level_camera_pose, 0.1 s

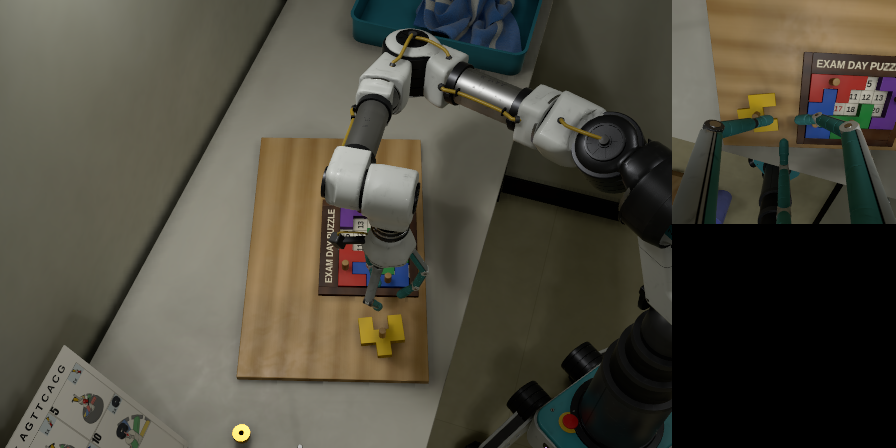R 68 1288 753, 0 100 1, 49 -1 87, 38, tips 0 -26 200, 22 13 200, -22 12 199. Camera 2166, -1 82 57, 100 1 0
R517822438500600501549499587038t500500500i500500500m500500500

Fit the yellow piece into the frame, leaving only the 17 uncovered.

R516825426500600500542500591038
